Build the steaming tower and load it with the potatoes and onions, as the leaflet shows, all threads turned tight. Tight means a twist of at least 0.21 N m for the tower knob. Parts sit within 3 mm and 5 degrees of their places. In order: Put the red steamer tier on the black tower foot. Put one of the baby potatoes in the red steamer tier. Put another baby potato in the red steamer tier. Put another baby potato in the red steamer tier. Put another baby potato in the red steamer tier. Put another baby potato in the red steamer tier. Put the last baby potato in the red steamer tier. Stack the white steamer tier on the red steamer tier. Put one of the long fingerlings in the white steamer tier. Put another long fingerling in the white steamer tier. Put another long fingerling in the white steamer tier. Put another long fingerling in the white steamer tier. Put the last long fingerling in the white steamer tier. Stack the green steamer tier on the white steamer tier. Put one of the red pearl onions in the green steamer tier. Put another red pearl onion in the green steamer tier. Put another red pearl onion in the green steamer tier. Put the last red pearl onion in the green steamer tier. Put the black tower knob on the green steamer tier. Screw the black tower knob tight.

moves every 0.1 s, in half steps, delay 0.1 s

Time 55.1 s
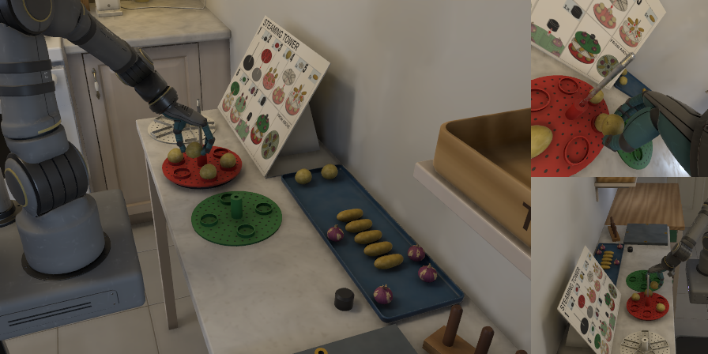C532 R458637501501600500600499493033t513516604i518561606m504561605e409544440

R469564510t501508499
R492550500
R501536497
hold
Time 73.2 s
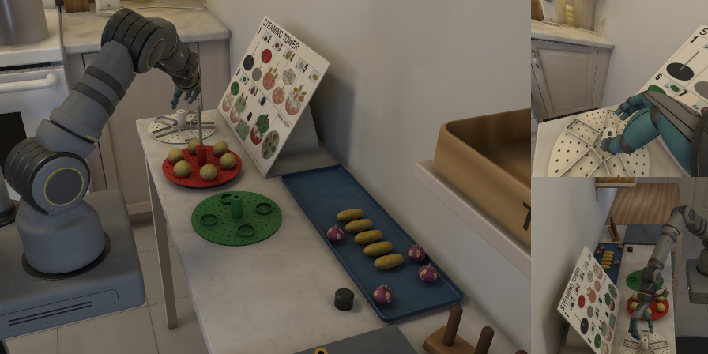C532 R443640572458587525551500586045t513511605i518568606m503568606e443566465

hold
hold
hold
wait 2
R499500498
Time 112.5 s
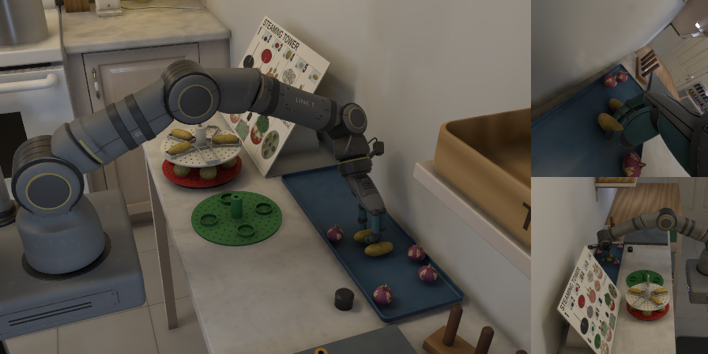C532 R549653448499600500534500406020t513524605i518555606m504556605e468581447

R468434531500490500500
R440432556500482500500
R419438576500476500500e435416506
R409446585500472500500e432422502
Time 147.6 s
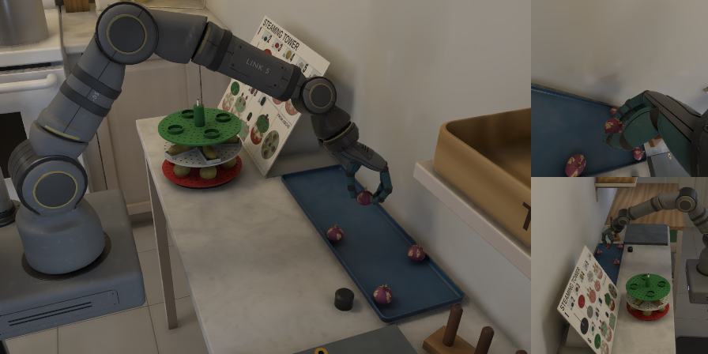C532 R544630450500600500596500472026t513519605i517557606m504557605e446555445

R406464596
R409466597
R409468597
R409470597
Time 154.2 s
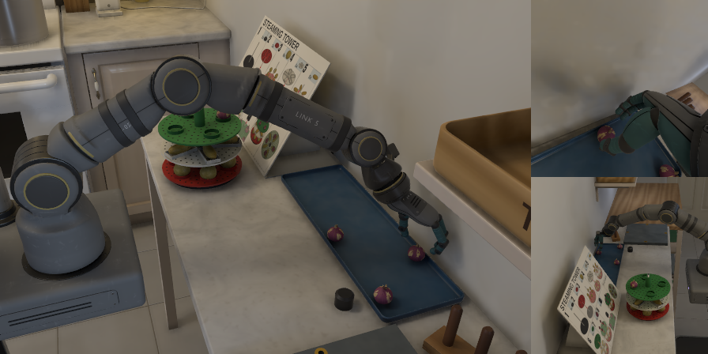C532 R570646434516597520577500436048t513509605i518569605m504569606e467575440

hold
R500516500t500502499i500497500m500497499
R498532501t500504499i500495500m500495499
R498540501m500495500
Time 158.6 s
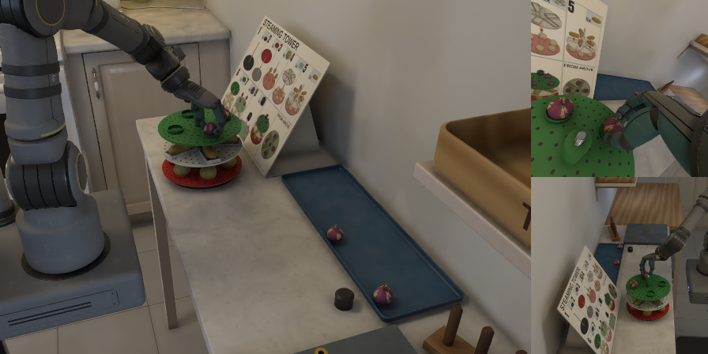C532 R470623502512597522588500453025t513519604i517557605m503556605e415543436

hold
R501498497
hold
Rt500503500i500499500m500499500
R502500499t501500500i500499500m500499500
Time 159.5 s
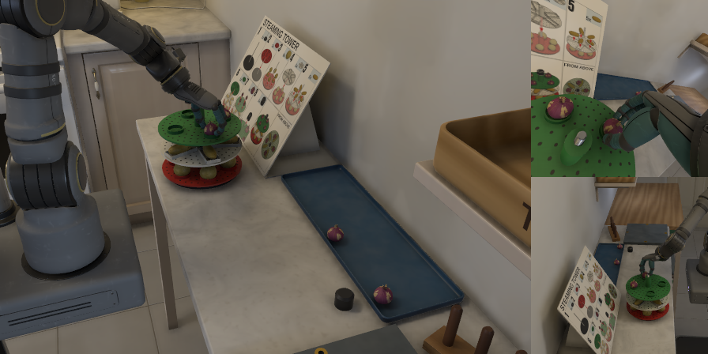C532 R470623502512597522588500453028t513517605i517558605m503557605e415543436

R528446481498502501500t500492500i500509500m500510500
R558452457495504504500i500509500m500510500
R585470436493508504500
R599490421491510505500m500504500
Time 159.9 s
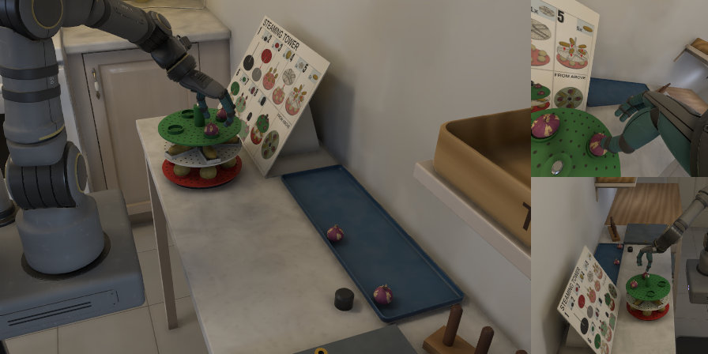C532 R476616498511597521587500451043t513511605i517567605m503567605e416543432

R602502416489510505500
R600510412488510508500t499500500i500501500
R598514411488512508500
R595518408488512508500
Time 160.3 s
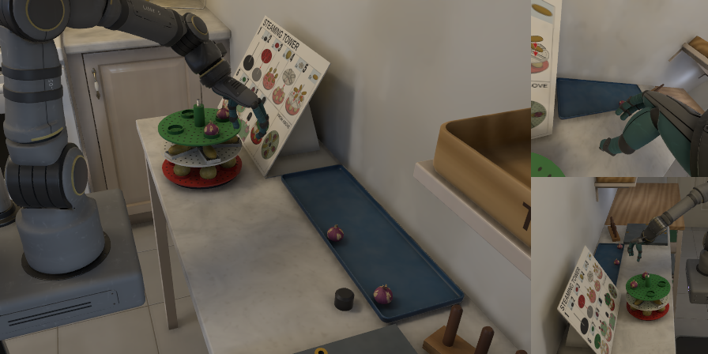C532 R493616483508599514584501446047t513509605i517569605m503569605e417543432

R595520408487512506500
R592524404488512508500
R590526405488512508500e530518558
R587526404490510507500e538522555
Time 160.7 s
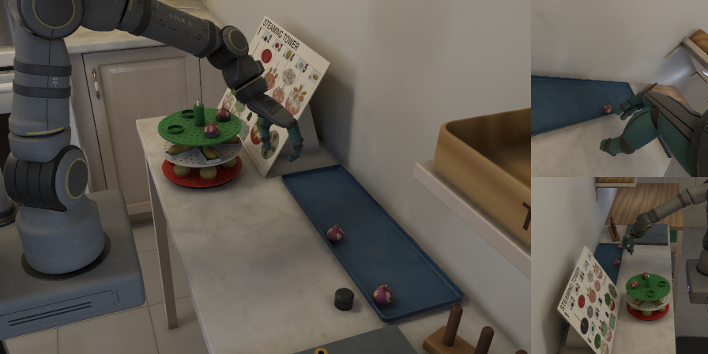C532 R509620467504600506580501440047t512509605i517569605m503569605e421544439

R585528402491508505500
R584528399493506504500
R581532397
R579532396498502501500
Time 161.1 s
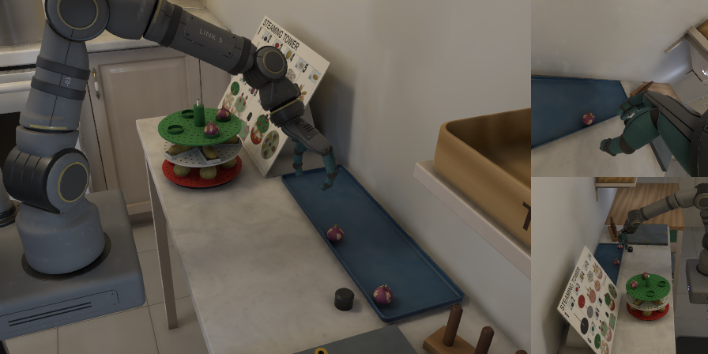C532 R523625449500600501577501436047t512509605i517569605m503569605e429548447

R574536395
R572538394
R570540394
R567542393
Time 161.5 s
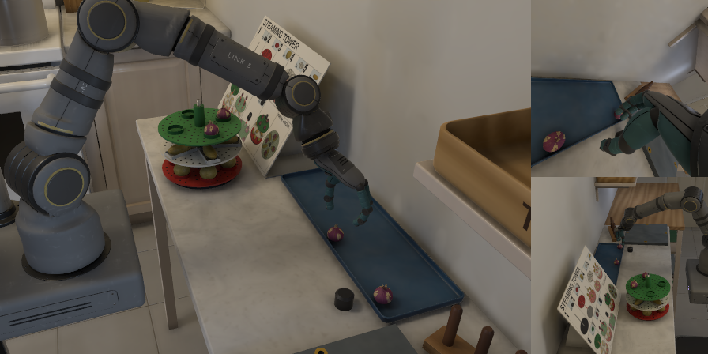C532 R536631431499600500577501436047t512509605i517569605m503569605e440553448

R562548397
R555554399
R543556415
R530554440
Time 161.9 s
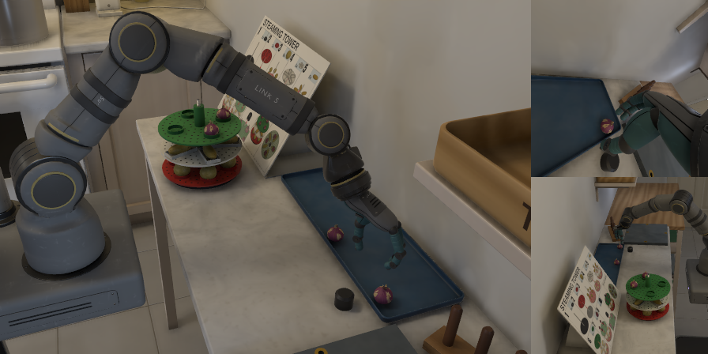C532 R546640413500600500577501436047t512509605i518569605m503569605e453560443

R517540467
R508524485
hold
hold
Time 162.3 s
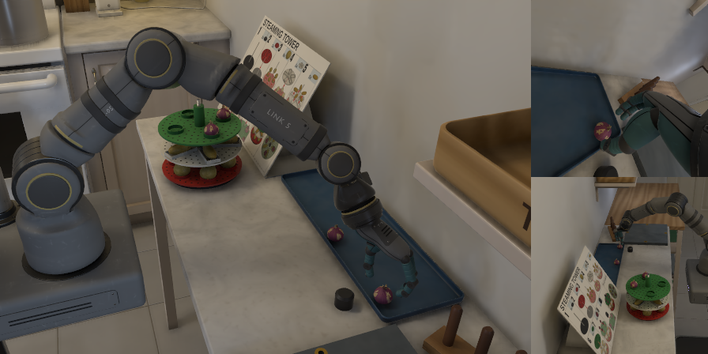C532 R549646407500600500577500436047t512509605i517569605m503569605e459564439

hold
R500514500t500503500i500497500m500497500
R501530502t500505500i500495500m500495500
R501540502m500495500
R500536500t500504500i500495500m500495500
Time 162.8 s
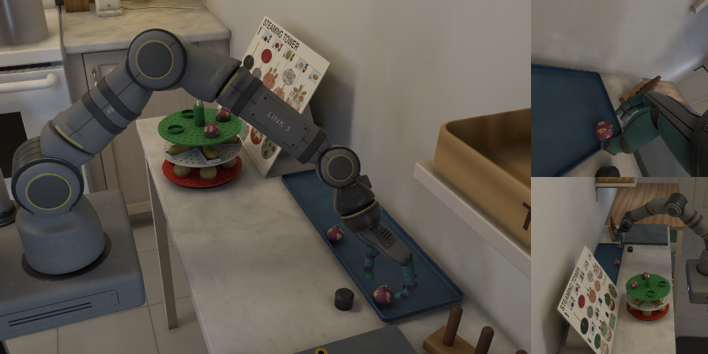C532 R549648407500600500577500436043t512511605i517567605m503567605e460565440

R500524500t500504500i500496500m500495500
Rt500505500i500496500m500495500
R500504500i500496500m500495500
Rt500505500i500496500m500495500
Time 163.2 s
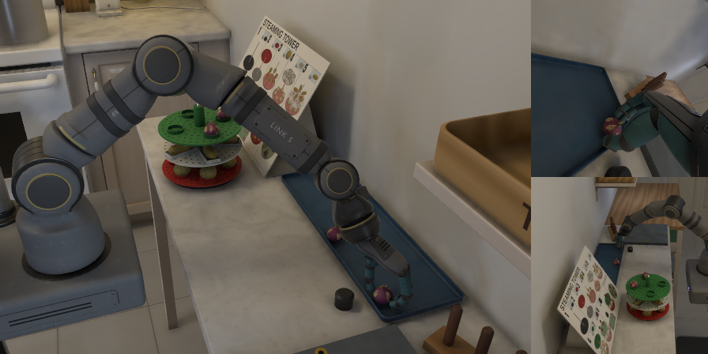C532 R549653407500600500577500436032t513516605i517561605m503561605e462568440

Rt500505500i500496500m500495500
R500498500t500505500i500496500m500495500
R500494500t500503499i500499500m500499499
R500488500t500506498i500498499m500499499
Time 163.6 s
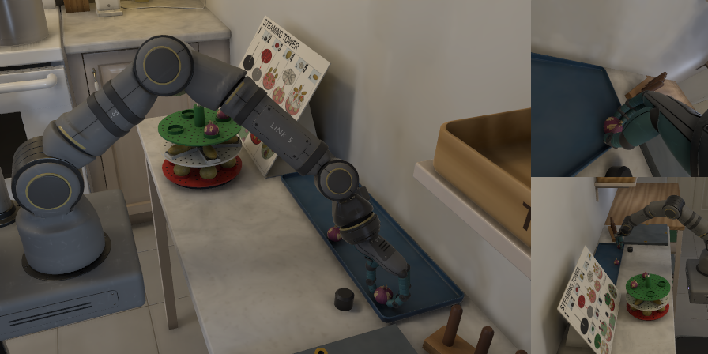C532 R549653407500600500577500436026t513519605i517558605m503556606e462568440

R499472503
R495454512t500508498i500495499m500496499
R486438542500498500500t500507499
R473434575500494500500
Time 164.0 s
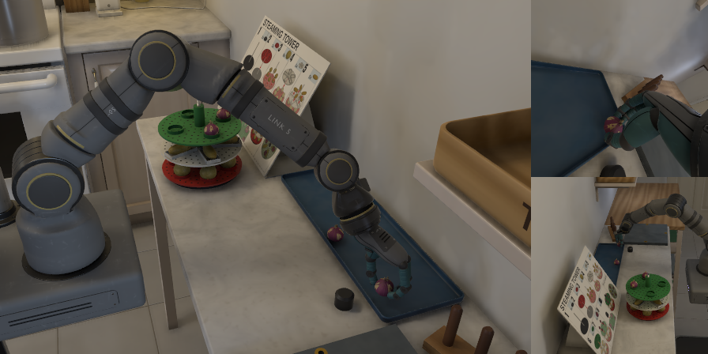C532 R549648409500600500577500436025t513520604i518558605m503557605e460566440

R462438600500492500500
R452444609500492500500
R445452611501492502500
R440456611501490502500
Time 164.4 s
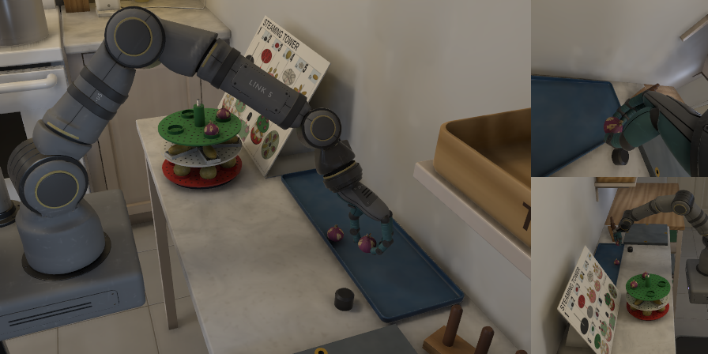C532 R542638425501600500579500439025t512520605i518557605m503556605e450559446

R435460608499490503500
R433460607498488501500
R428462604500488500500
R423464603500488500500
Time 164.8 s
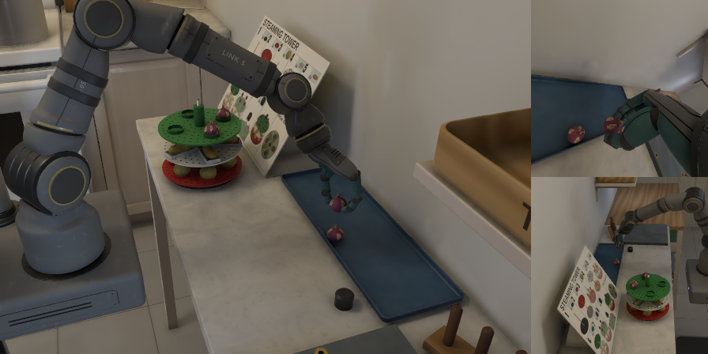C532 R531630444500600500583500445025t512520605i518557605m503556605e438553450

R420466600501488502500
R418468599501488502500
R414468594501488502500
R409470591501488502500
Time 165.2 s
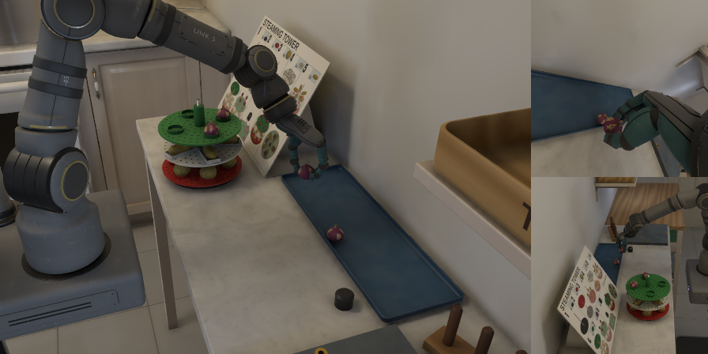C532 R517624462500600500587500451025t512520605i518557605m503556605e426548448

R406470590501488502500
R403472587500488500500
R402474583500488500500
R397476580500488500500
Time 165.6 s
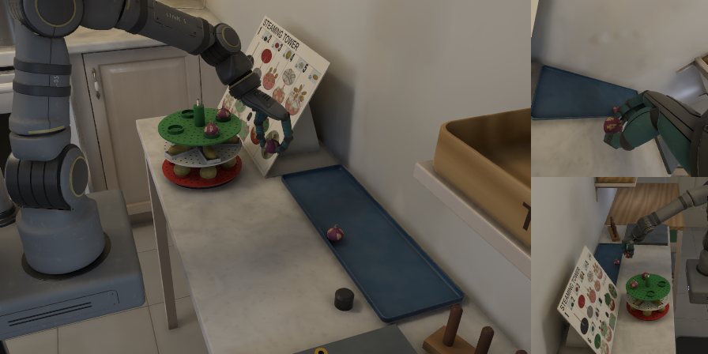C532 R501619478501600500590500457025t512520605i518557605m503556605e420545441

R396476576501488502500
R393476573501488502500
R389480568501490502500
R386484565501490502500
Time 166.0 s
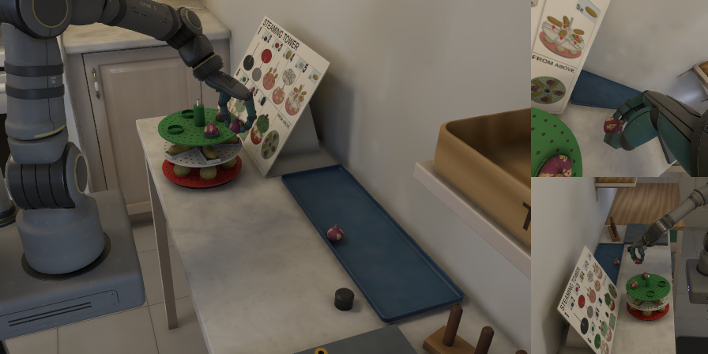C532 R482615492500600500593500464025t512520605i518557605m503556605e417543436

R383488562501490502500
R381492556499490503500
R385504548498492501500
R393518540500494500500
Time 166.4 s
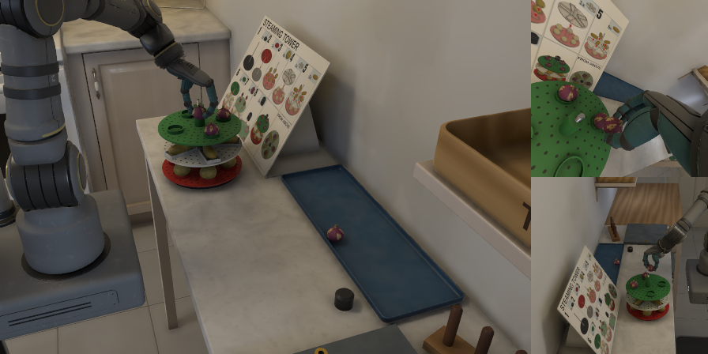C532 R462613502500600500595500470025t512520605i518557605m503556605e414543436

R426538525500496500500
R460550512
R489548504501498502500
R500534500
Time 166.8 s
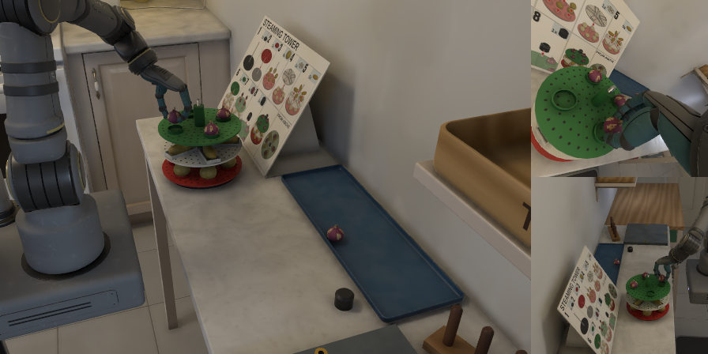C532 R449620507501600500596499472025t512520605i518557605m503556605e412544439

R503518497
hold
Rt502507499m501497499
hold
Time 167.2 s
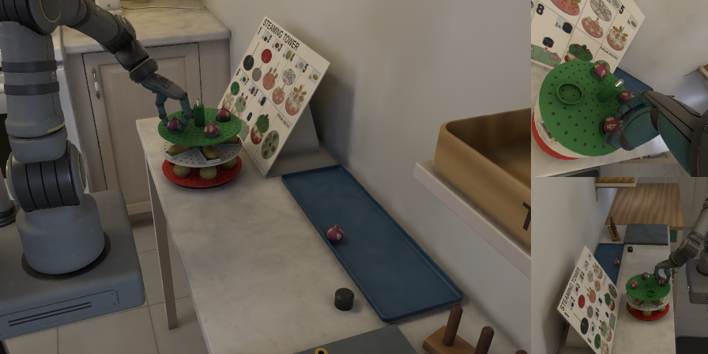C532 R449623507500600500596500472025t512520605i518557605m503556605e412544441

hold
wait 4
R504500499t500504500i500498500m500498500
R504502499t499500500i500499500m500499500
Rt500499500i500501500m500501500
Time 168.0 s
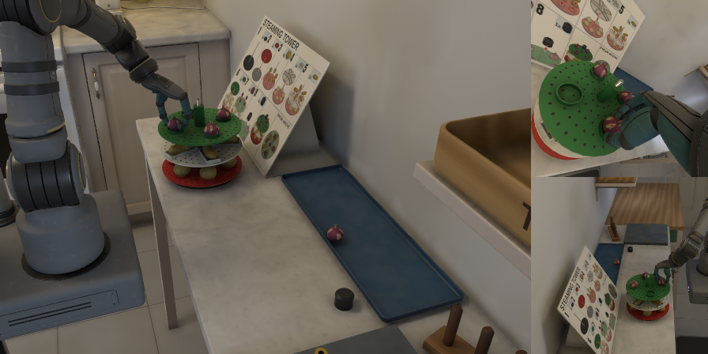C532 R449623507500600500596500472025t514519605i518558605m504556605e412544441

R501496497t500498500i500502500m500502500
R506474498t500498500i500503500m500503500
R514452498t500497500i500503500m500503500
R549448497t500493500i500508500m500510500
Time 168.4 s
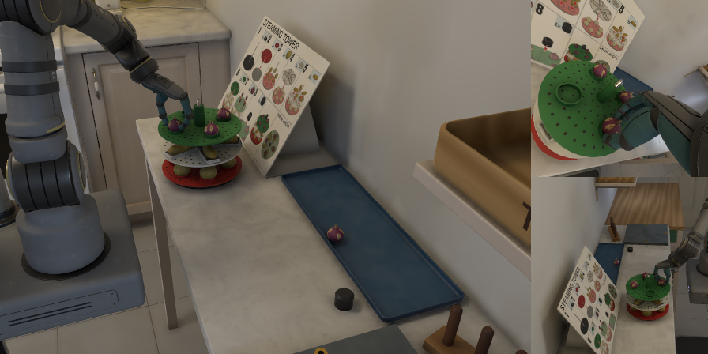C532 R450623507500600500596500472029t513517605i518560605m504558606e412544440

R586458494t500492500i500508500m500510500
R616480489i500507500
R626496482t499497500
R626508473
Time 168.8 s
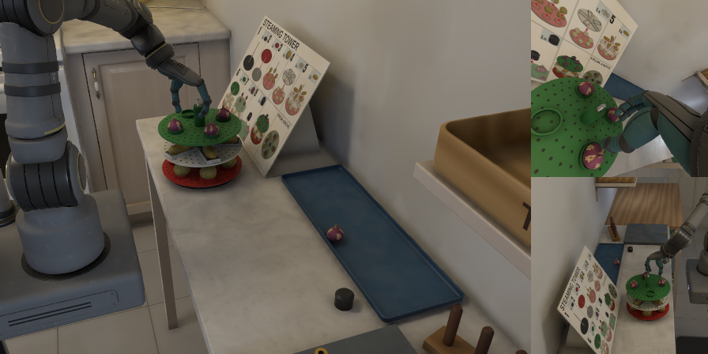C532 R461615506500600500596500472045t513510605i518567606m504568606e414544439

R625514465
R622520456
R618524449e515508527
R614526442500492500500
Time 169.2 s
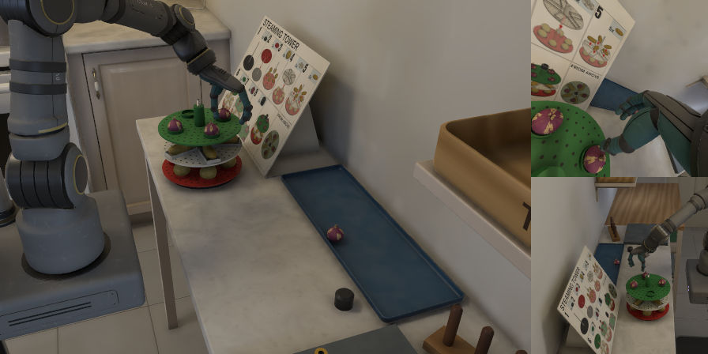C532 R483617501499600500596501472047t513509605i518569606m504569606e417545443

R610528436499484498500
R606530429499474498500
R600534425502470499500
R594536418502466499500
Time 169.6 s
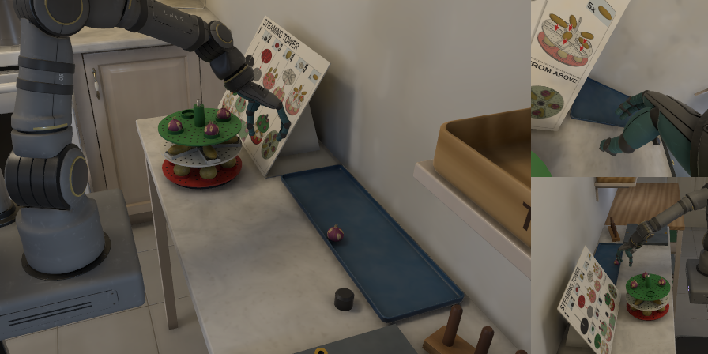C532 R502622490499600499598500480047t513509605i518569606m504569606e420546446

R590538413502464499500
R585538409499462498500
R580540406499460498500
R572544402500460500500
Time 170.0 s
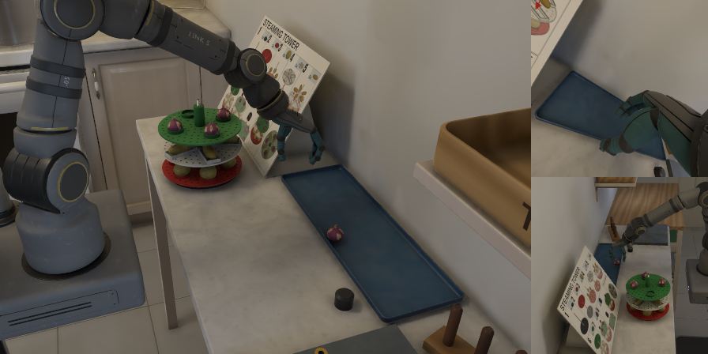C532 R518629476499600500600501501047t512509605i518569605m504569606e427547445

R567548398500462500500
R558552396502466499500
R547556404501472497500
R533552425501478497500
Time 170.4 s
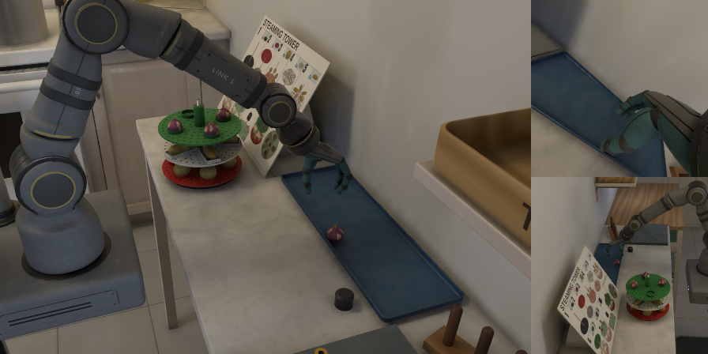C532 R529637459499600500597501524047t512509605i518569605m504569606e440549436

R520546450499486498500
R509530474500492500500
hold
hold
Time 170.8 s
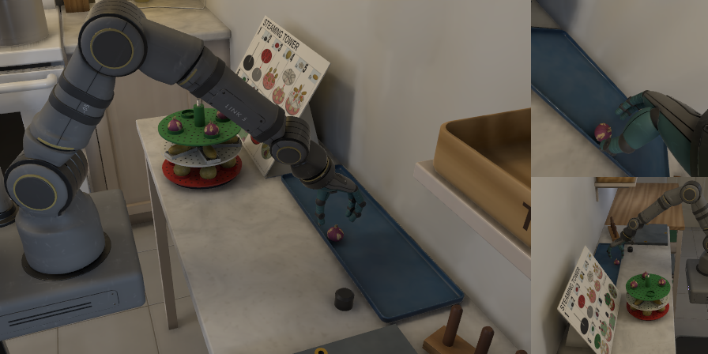C532 R534646449500600500594500533047t512509605i518569605m504569606e448553426

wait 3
R499502498
hold
hold
R500500500
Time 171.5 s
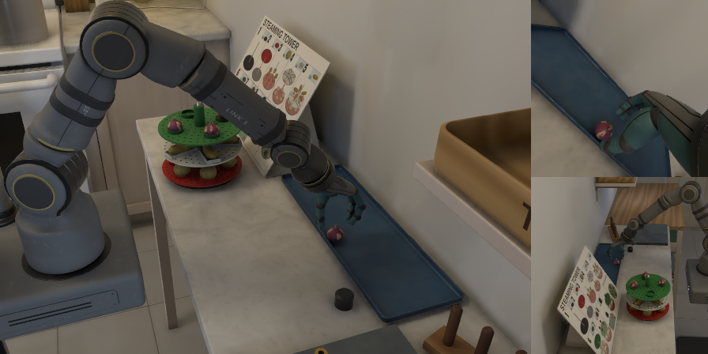C532 R533646449500600500594500534047t512509605i518569606m504569606e448553426

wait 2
R500516500t500502500i500495500m500494500
R500532500
R500540500t500503500i500495500
R500536500t500503500i500494500m500494500
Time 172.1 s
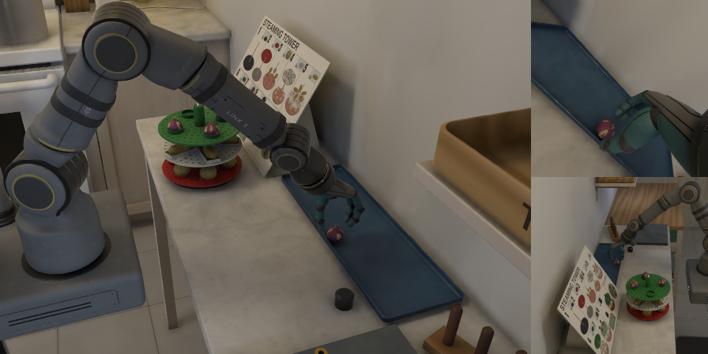C532 R533649449500600500594500534043t513510605i518566606m504565606e449554425

R500524500t500504500i500494500m500494500
Ri500494500m500494500
Rt500505499i500494499m500494499
Rt500506500i500494500m500494500
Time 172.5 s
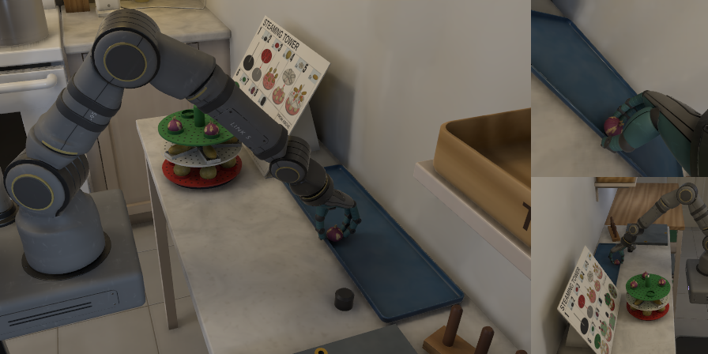C532 R533654449500600500594500534033t513514605i518559606m504558606e452556424

Rt500506500i500495500m500494500
R500498500t500501500i500501500m500499500
R500496500t500505499i500498499m500499499
R500490500t500507498m500499498
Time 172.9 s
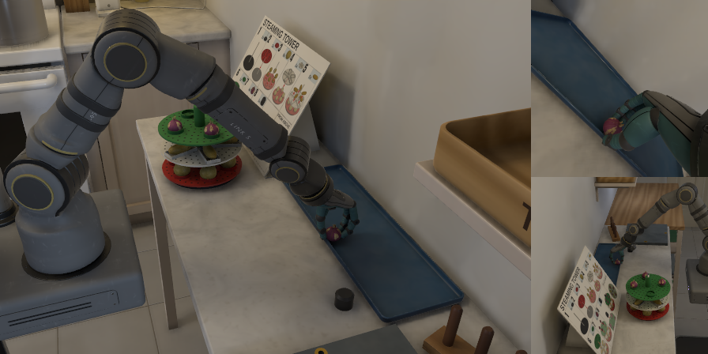C532 R533653449500600500594500534026t513516605i518556606m504554606e452556424

R500470500t500508499i500495499m500497499
R500450506t500506499m500496499
R494426529
R488412554
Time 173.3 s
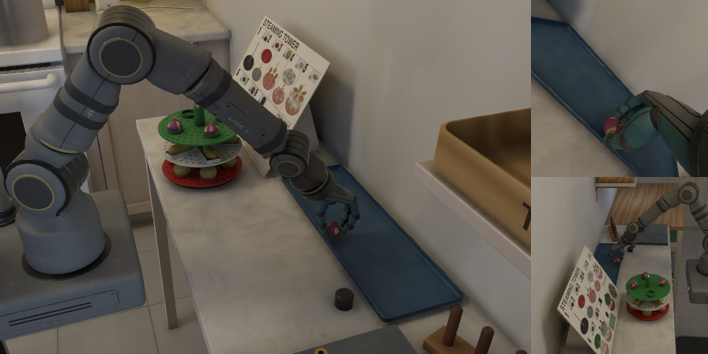C532 R533649449500600500594500534025t513517605i518555605m503554606e449554425

R477410582t501507499
R468420598
R458432607i499496499
R452442609
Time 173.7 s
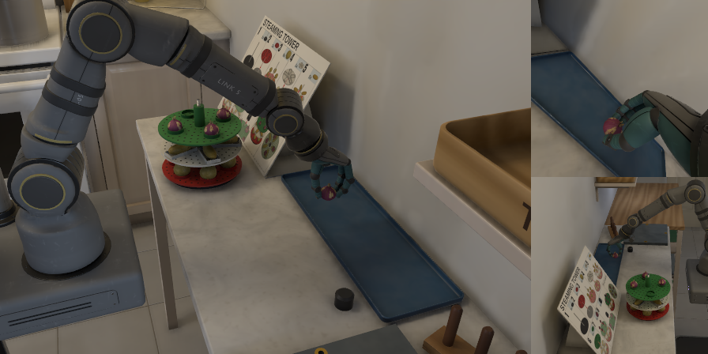C532 R530635461500600500594500534025t513517605i518555605m503554606e440549433

R443448608
R437452608t500508499
R430458606
R425460603
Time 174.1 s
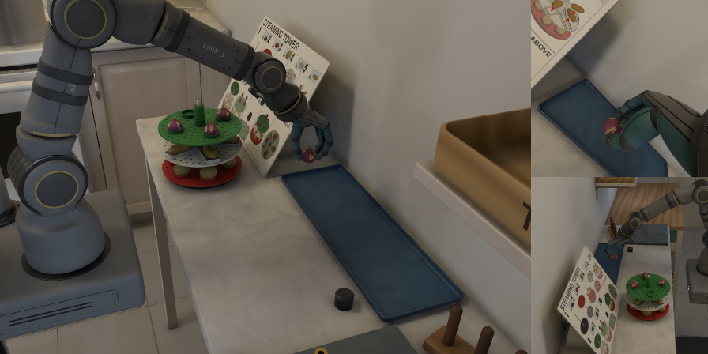C532 R521625480500600500594500534025t513517605i518555605m503554606e432547439

R420464600
R415466596
R409470591
R403472587
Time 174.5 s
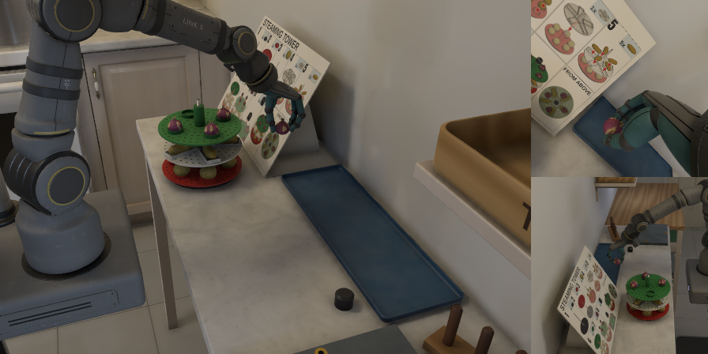C532 R507619498500600500594500534025t513517605i518555605m503554606e426545441

R398476582
R394478577
R390482570
R386486565
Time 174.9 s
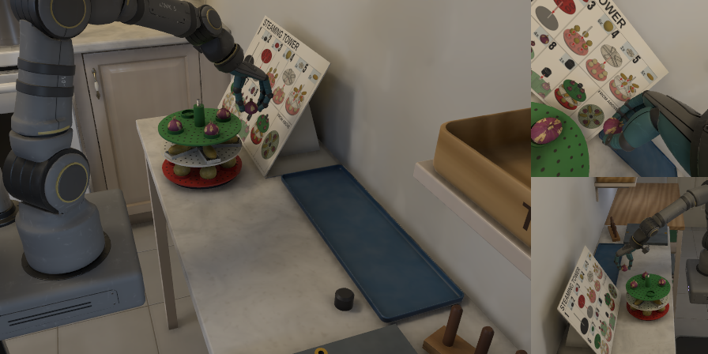C532 R490614513500600500594500534025t513517605i518555605m503554606e421545441

R381490556
R381498550
R383510541
R392526531
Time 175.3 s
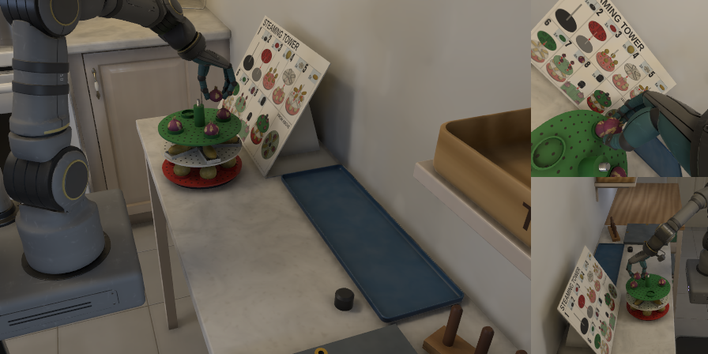C532 R469613524500600500594500534025t513517605i518555605m503554606e417544442

R424544519
R461552508
R488548502
R499534498
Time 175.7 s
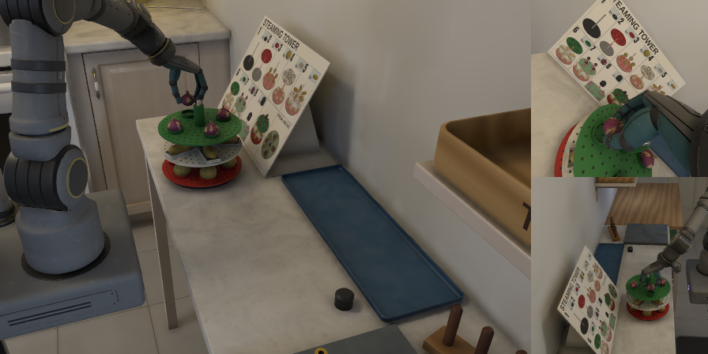C532 R454619528500600500594500534025t513517605i518555605m503554606e416545444

R501518497
hold
hold
hold
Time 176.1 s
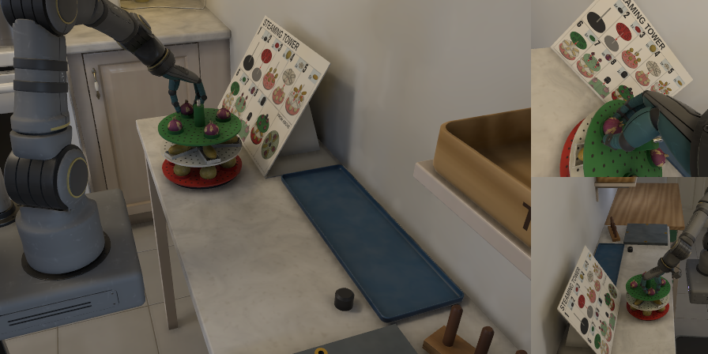C532 R454624528500600500594500534025t513517605i518555605m503554606e416545446

hold
hold
R504498499
hold
Rt499507499
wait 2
Rt500504500i500498500m500498500
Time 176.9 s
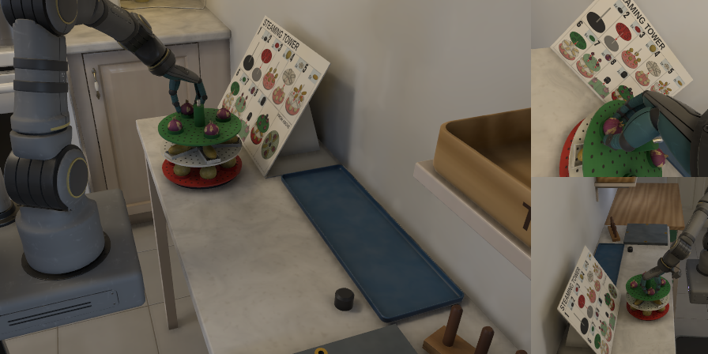C532 R454623528500600500594500534025t512517605i518555605m503554606e416545446

R503500497t501500500i500501500m500499500
Rt501499500m500501500
R503496497t501498500i500502500m500502500
R504472499t500498500i500502500m500503500
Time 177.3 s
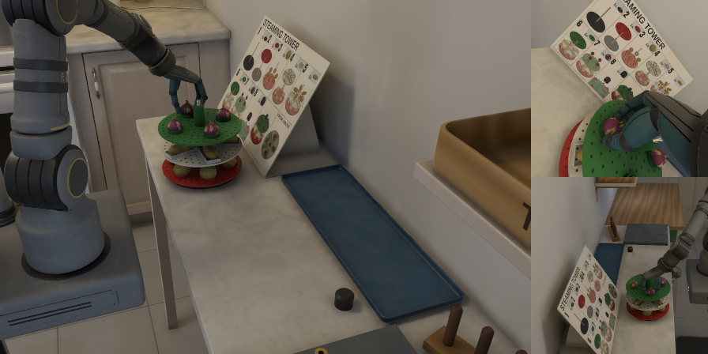C532 R454624528500600500594500534028t513515605i518556605m503555606e416545446

R511446496t500497500i500503500m500503500
R541428485t500493500i500509500m500511500
R575430470t500495499i500510500m500511499
R604444457t500498499
